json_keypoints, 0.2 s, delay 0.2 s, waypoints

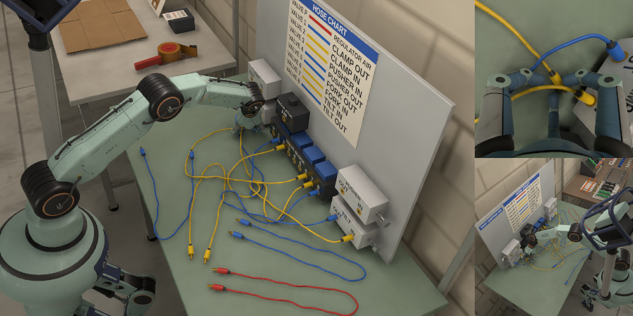R 502 483 9, -1 45 -89, 86 46 22, 30, tips 0 -23 133, 20 12 132, -20 12 132. Base. Camera 447 -811 1105, 1 72 -70, 100 -2 0
{"arm": {"points": [504.0, 428.9, 115.9, 480.5, 471.1, 3.2, 524.0, 494.2, 14.2], "thumb": [0.0, -23.3, 132.6], "index": [19.9, 11.6, 132.4], "middle": [-20.3, 11.5, 132.5]}, "base": [0.0, 0.0, 0.000]}

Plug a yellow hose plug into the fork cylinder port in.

{"arm": {"points": [504.8, 428.9, 113.4, 486.9, 474.1, 1.9, 520.7, 491.9, 10.6], "thumb": [0.0, -18.0, 132.2], "index": [14.9, 8.8, 132.3], "middle": [-15.2, 8.8, 132.4]}, "base": [-0.2, -0.1, 0.000]}
